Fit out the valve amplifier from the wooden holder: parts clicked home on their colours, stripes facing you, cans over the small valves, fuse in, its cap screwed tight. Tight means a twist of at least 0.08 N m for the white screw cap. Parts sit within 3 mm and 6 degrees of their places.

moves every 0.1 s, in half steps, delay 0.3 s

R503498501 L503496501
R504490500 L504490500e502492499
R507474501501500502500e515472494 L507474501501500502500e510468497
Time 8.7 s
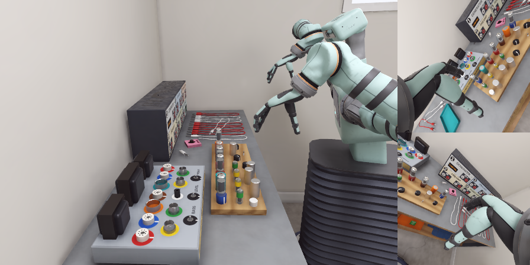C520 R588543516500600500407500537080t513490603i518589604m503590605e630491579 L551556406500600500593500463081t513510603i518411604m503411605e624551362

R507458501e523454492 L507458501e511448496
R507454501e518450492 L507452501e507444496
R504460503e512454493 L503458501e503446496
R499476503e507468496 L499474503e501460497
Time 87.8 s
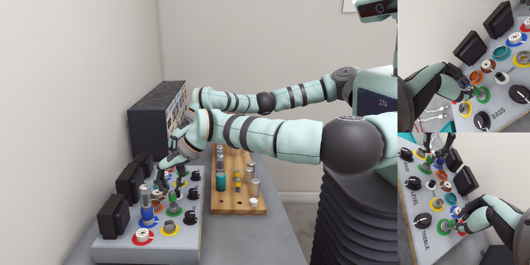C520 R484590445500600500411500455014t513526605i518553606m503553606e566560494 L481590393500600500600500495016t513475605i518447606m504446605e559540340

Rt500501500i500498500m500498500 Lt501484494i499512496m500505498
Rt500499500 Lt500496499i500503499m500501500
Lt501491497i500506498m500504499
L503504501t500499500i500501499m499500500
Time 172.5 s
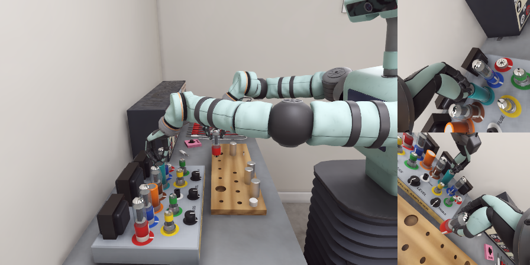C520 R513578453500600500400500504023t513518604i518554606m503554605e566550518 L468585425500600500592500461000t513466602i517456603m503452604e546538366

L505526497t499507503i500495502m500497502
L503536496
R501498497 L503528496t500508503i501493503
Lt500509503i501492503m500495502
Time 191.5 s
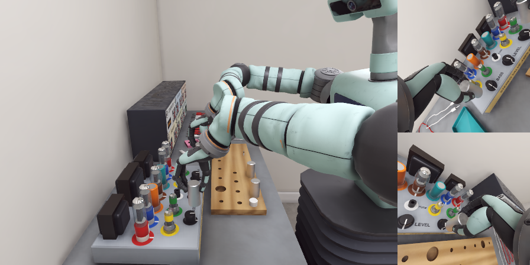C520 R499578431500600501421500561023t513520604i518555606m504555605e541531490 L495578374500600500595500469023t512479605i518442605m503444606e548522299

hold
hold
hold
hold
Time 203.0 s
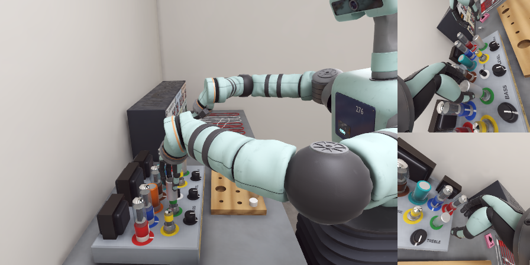C520 R490579448499600500410499543041t513513605i518567605m504567605e547543503 L480584393498600502552503415023t512479605i518443605m503444605e537539313

R547496527499466498500 L510488609500462500500
R542494522500470500500e543512540 L510494604501464502500e482472599
R534494516502478499500 L511504594501468502500e488482598
R523496508502486499500 L509518566501476502500e493498577
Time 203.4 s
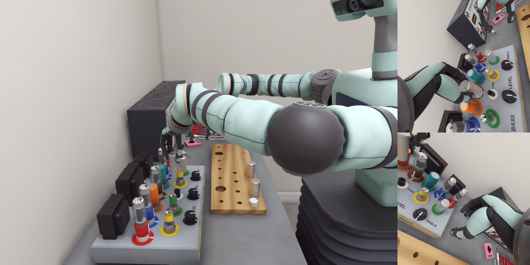C520 R501578454499600499402500518042t513512605i518567605m504567605e557545515 L482574409498600501568502426023t512479605i518443605m503444605e534529324

L505536529501488502500
L502536503
R500496496499500498500
L503502496
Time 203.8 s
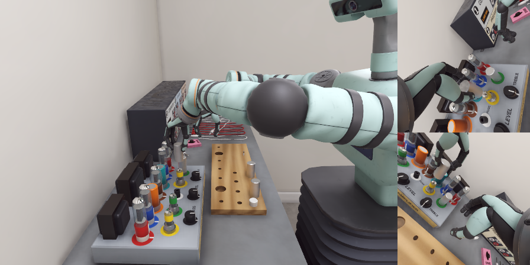C520 R507578458499600500400499503042t513512605i518567605m504567605e565546523 L483577428497600500582502442023t512479605i518443605m503444605e531525343

hold
hold
R503498498 L501504497499500498500t502492498
L500514496500500496500
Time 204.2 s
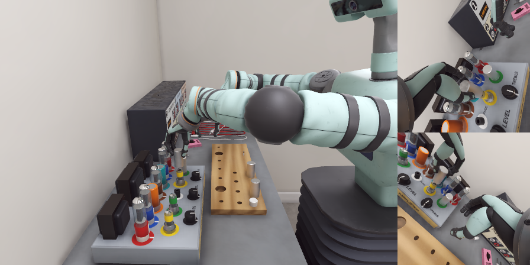C520 R507578458500600499400500502042t513512605i518567605m504567605e565546523 L483581427497600501582503443023t512479605i518443605m503444605e530527345

L501524497
L502530499
L503534498
L503532498
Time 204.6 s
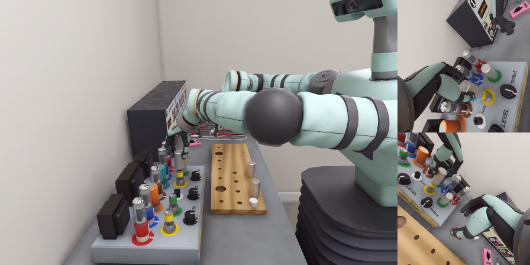C520 R507578458500600499400500503042t513512605i518567605m504567605e565546523 L483583428499600500582501442023t513479605i518443605m503445605e530528345

L503530498
L501526497
L501520497t499492498
L503514498
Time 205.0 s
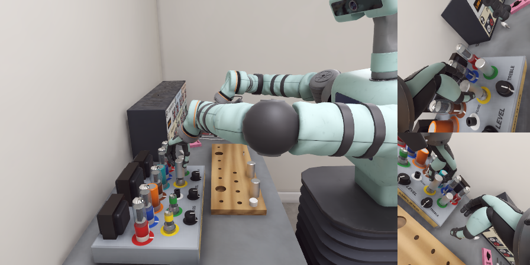C520 R507578458500600499400500503042t513512605i518567605m504567605e565546523 L483591428499600500582501442023t514479605i518443605m503445605e530533346

L503506498
hold
hold
hold
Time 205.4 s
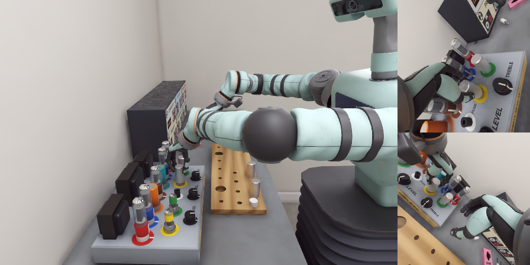C520 R507578458500600499400500503042t513512605i518567605m504567605e565546523 L483596428499600500582501443023t513479605i518443605m503445605e530536346

Lt500496499i500502499m500501499
Lt500499500i500499500m500500501
Lt500501500m500499500
Lt500501500i500498500m500498500
Lt500502500i500498500m500498500
Lt500503500i500497500m500497500
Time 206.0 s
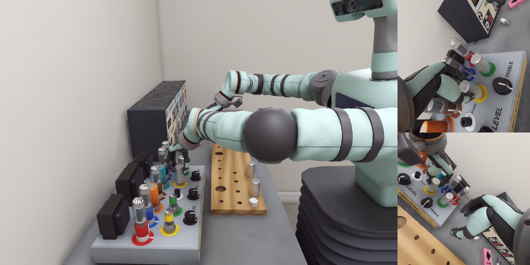C520 R507578458500600499400500503042t513512605i518567605m504567605e565546523 L483596427499600500582501443025t512480605i518442605m503444606e530536346

Lt500506500i500494500m500493500
Lt501504500i500495500
hold
hold
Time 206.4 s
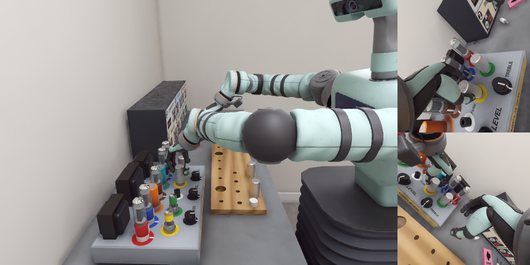C520 R507578458500600499400500503042t513512605i518567605m504567605e565546523 L483596428499600500582501442030t512483605i518439605m503441606e530537346

L502488499
L502474499
L503466496
L505466497499500498500
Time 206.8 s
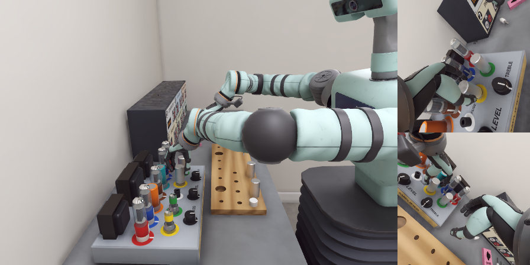C520 R507578458500600499400500503042t513512605i518567605m504567605e565546523 L483596428499600500582501442038t513486605i518435605m503436605e530537346

L505474497
L503486498
hold
hold
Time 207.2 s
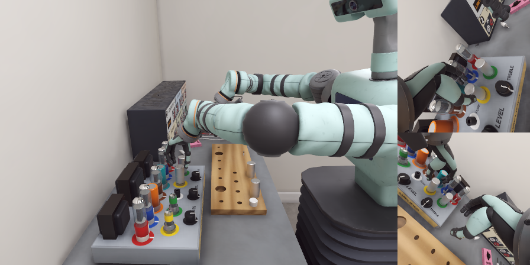C520 R507578458500600499400500503042t513512605i518567605m504567605e565546523 L483590428500600500582500442038t513486605i518435605m503436605e530533346

Lt500493500i500505500m500506500
Lt500488500i500511500m500512500
L503496496t500487500i500512500m500513500
Lt500490500i500511500m500506500
Lt500496500i500505500m500505500
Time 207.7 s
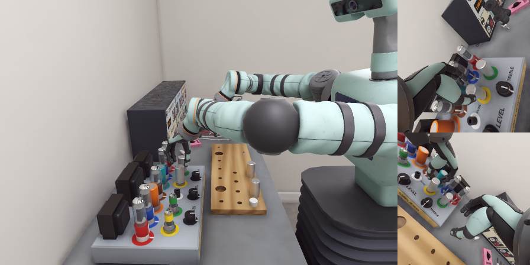C520 R507578458500600499400500503042t513512605i518567605m504567605e565546523 L483589428500600500582500442032t513483605i518438605m503439606e530532346

Lt500497499i499502499m500503499
Lt501486495i499509497m501508498
Lt500495498i500503499m500502499
L503502498t501489496i500507498m500503498
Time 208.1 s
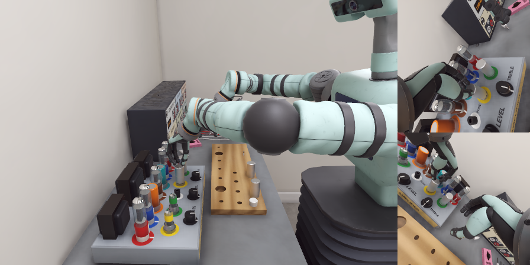C520 R507578458500600499400500503042t513512605i518567605m504567605e565546523 L483589427500600500582500442010t513472605i518449605m503449606e530532345

L503510498t502486494i499510496m500504498
L502518499t501488495i499509497
L501524497t499509503i500496502m500496502
L502528495i501494502
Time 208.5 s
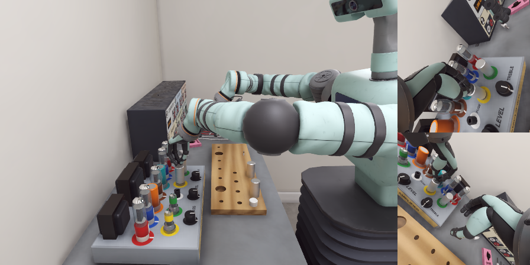C520 R507578458500600499400500503042t513512605i518567605m504567605e565546523 L483590428500600500582500442000t513463602i518455604m503454604e530533345

L502528495i501491504
L501528497t501510503i501491504m500495503
Lt501511504i501490504m500494503
L503520496t501512504i502488504m500494503
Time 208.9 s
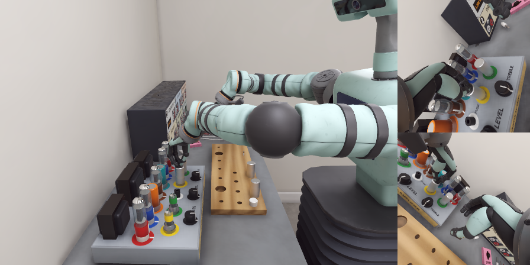C520 R508577458500600499400500503042t513512605i518567605m504567605e565546523 L483591428499600501582501443000t512463602i517456603m504455603e530534346

L503508496t501513504i502487504m500493503
L502502499t501513503i501487503
L502502499t501513503i501487503m499494503
Lm499496502
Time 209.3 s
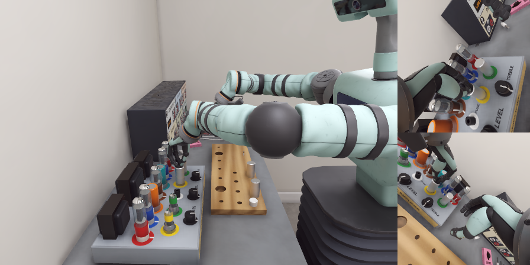C520 R507578458500600499400500503042t513512605i518567605m504567605e565546523 L483590427499600501582501443000t512465603i518456604m504453604e530534346

Lt500498500i500490502
Lt499494499i500492501
L503492496t499498499i499497499m500492501
L503468494499498498500t500506499i499497498m500485500
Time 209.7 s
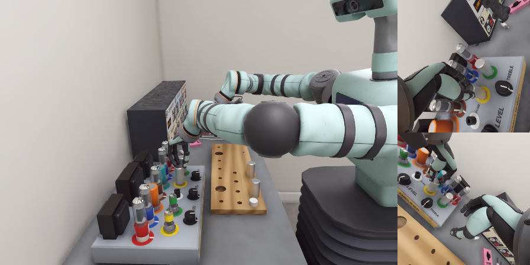C520 R507578458500600499400500503042t513512605i518567605m504567605e565546523 L483590427500600500582501442017t513478606i518448607m503449606e530534345

L512454477500490500500t500513499i500493498m500482499e505460481
L530458447500480500500t500512499i500491499m500490499
L540468428500472500500i500494500
L542480419500468500500t500504500m500501500
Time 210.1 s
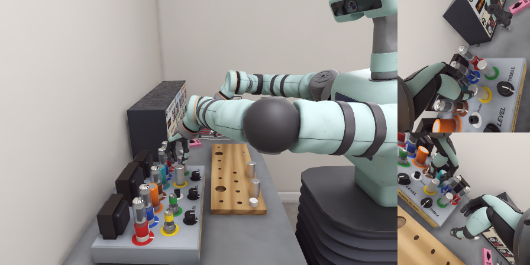C520 R507578458500600499400500503042t513512605i518567605m504567605e565546523 L483586427500600500583500444025t513477605i518441606m503439606e530532345

L541486418499468498500
L540488416499468498500
L541488418499468498500
L542488419499468498500
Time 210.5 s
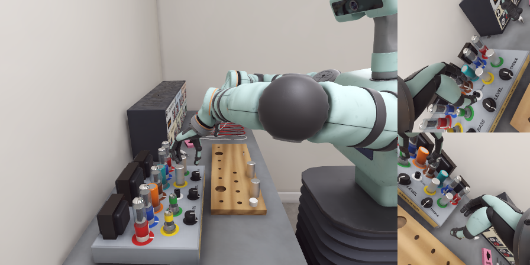C520 R507578458500600499400500503042t513512605i518567605m504567605e565546523 L492581411499600500593501463042t513487604i518434605m503433606e533522333

L537488431499472498500
L528490448499480498500
L518494467499486498500
L509498483
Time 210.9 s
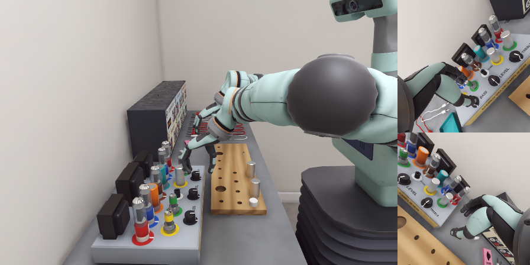C520 R507578458500600499400500503042t513512605i518567605m504567605e565546523 L500578394499600501599501486042t513488605i518434606m503433606e538515320

hold
hold
hold
B497498500
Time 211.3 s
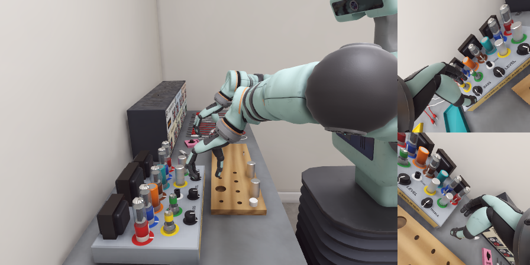C520 R507578458500600499400500503042t513512605i518567605m504567605e565546523 L503578388500600501600500494042t513488605i518434606m503433606e541513315

B489491500
L505494502 B477482500
B467475500
B459469500
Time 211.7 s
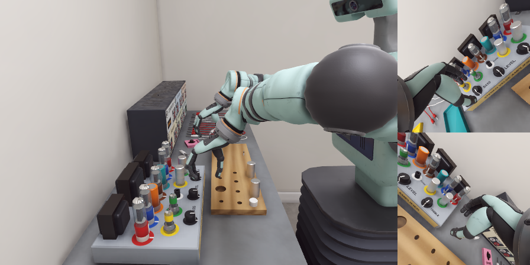C520 R507578458500600500400500503042t513512605i518567605m504567605e566546523 L504578388501600501600499494042t513488605i518434606m503433606e542513316

B455465500
B455465500
B459469500
L493504495500500500500 B466474500
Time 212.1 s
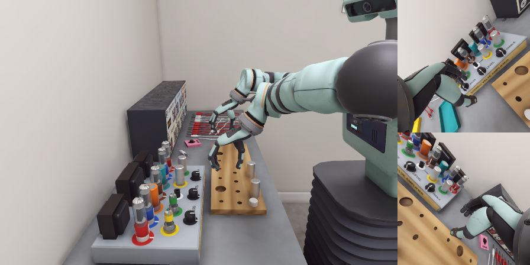C520 R525577469500600499400500503042t513512605i518567605m504567605e580546533 L521577400500600500600500494042t513488605i518434606m503433606e556512325

L493502492 B475481500
B486490500
hold
hold
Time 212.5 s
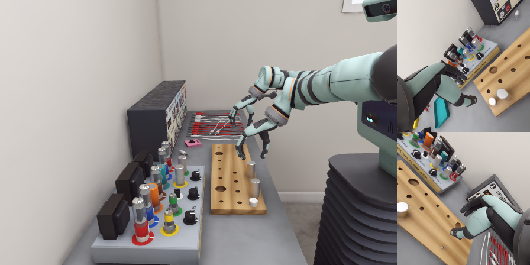C520 R542577482500600499400500502042t513512605i518567605m504567605e598546546 L539577412500600500600500494042t513488605i518434606m503433606e574513338

hold
hold
hold
hold
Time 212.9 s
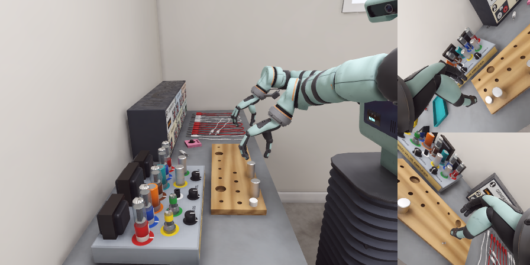C520 R543578482500600500400500503042t513512605i518567605m504567605e602546548 L540578413500600500600500494042t513488605i518434606m503433606e578513341

hold
hold
hold
hold
